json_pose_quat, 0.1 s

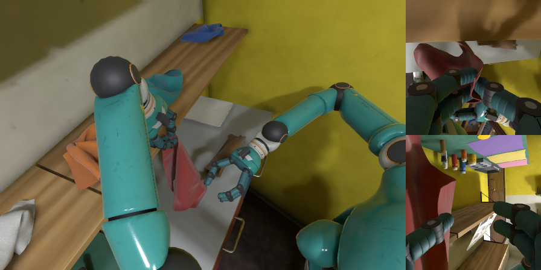R 423 -25 1083, 35 90 -26, -93 36 1, 43, tips 0 -31 145, 12 30 147, -12 30 147. L 536 -10 1245, 4 -39 -92, 7 -92 39, 0, tips 0 8 145, 12 -3 146, -12 -3 148. Base. Camera 235 281 1659, 40 -58 -71, -86 -51 -7
{"right": {"position": [0.423, -0.025, 1.083], "rotation": [0.501, -0.446, 0.655, 0.348], "gripper": 0.043, "thumb": [0.000, -0.031, 0.145], "index": [0.012, 0.030, 0.147], "middle": [-0.012, 0.030, 0.147]}, "left": {"position": [0.536, -0.010, 1.245], "rotation": [0.197, 0.980, 0.038, 0.011], "gripper": 0.000, "thumb": [0.000, 0.008, 0.145], "index": [0.012, -0.003, 0.146], "middle": [-0.012, -0.003, 0.148]}, "base": [0.000, 0.000, 0.000]}

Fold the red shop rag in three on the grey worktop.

{"right": {"position": [0.424, -0.026, 1.083], "gripper": 0.041, "thumb": [0.000, -0.028, 0.145], "index": [0.012, 0.027, 0.147], "middle": [-0.012, 0.027, 0.147]}, "left": {"thumb": [0.000, -0.005, 0.139], "index": [0.012, 0.005, 0.142], "middle": [-0.012, 0.010, 0.142]}}
